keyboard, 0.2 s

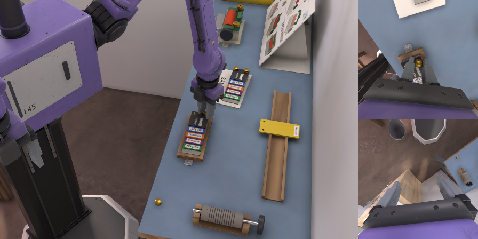R -304 626 473, 0 100 0, 67 0 74, 94. L 86 960 979, 0 100 0, 72 0 -70, 24. Base. Camera 1018, 0 71 70, 100 0 0

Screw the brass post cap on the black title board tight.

L> q24
